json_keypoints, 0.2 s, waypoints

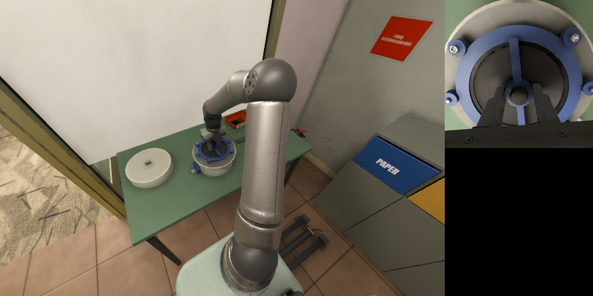R 515 -141 126, 1 0 -100, -1 -100 0, 35. Base. Camera 1 110 723, 59 -34 -73, -50 -86 0
{"arm": {"points": [514.3, -141.3, 246.3, 515.1, -113.6, 126.4, 514.7, -168.5, 126.3]}, "base": [0.0, 0.0, 0.000]}

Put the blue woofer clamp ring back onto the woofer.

{"arm": {"points": [514.4, -141.1, 246.3, 515.2, -104.1, 126.3, 514.7, -178.0, 126.3]}, "base": [0.0, -0.1, 0.000]}
